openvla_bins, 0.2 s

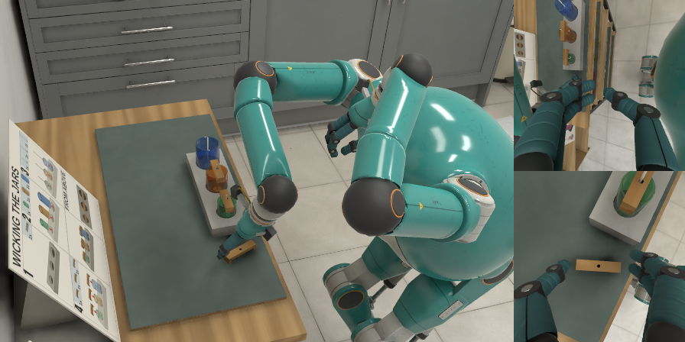R -36 150 1376, -32 45 83, 70 -48 53, 86, tips 0 -52 146, 12 51 147, -12 51 147. L 172 -47 1315, -45 55 70, 88 13 46, 12, tips 0 15 145, 12 -14 147, -12 -15 147. Camera 1040, 4 -77 -64

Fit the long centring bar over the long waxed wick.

128 133 132 128 128 128 179 128 128 128 128 128 128 128 128 128 128 128 128 128 128 128 23 128 128 128 128 128 128 128 128 128
